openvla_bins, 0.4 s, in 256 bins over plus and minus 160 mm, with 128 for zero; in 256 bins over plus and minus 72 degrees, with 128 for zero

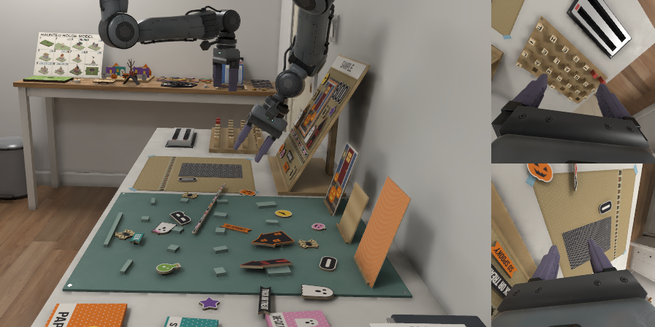R 6 -33 1302, -52 82 23, -85 -49 -18, 55. L -69 -263 1642, -4 96 29, -53 -26 81, 94. Base. Camera 1214, 4 -96 -29

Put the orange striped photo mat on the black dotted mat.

155 127 52 129 131 118 150 128 128 128 128 128 128 255 128 128 128
